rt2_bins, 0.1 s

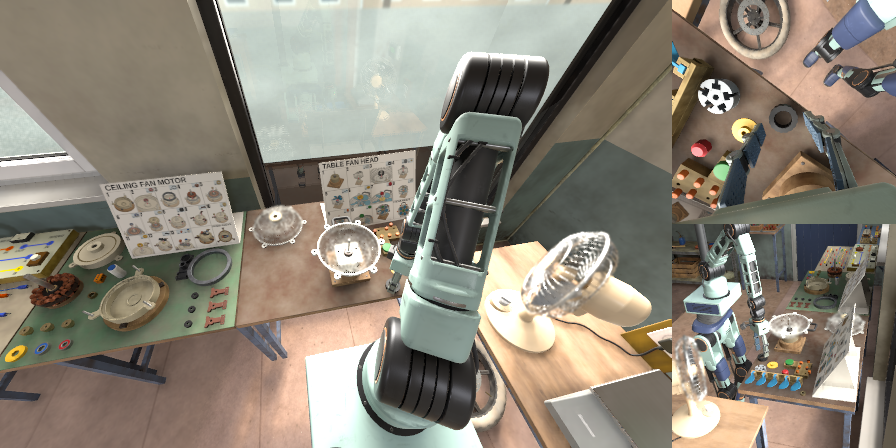R 328 -153 56, 0 0 -100, -79 61 0, 69. Base. Camera -4 122 789, 65 -12 -75, -18 -98 0

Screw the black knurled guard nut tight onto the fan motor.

0 128 128 123 128 128 128 128 128 128 128
